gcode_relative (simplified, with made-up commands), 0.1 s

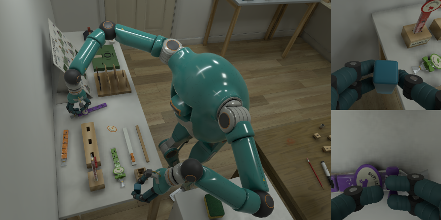R 551 -296 26, -1 0 -100, 100 5 -1, 2, tips 0 -11 130, 12 8 131, -12 9 131. L 511 279 172, 59 -37 -72, -54 -84 0, 18, tips 0 17 145, 12 -17 146, -12 -17 146. Base. Camera 714 620 1040, -42 -53 -74, -85 51 11

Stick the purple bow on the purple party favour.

T1 G91 G1 X0.1 Y-0.1 Z-1.0 A0.0 B0.0 C0.0 S0.0
T1 M100 (thumb) 0.0 2.9 0.1
T2 G91 G1 X0.0 Y0.0 Z0.0 A0.0 B0.0 C0.0 S2.8
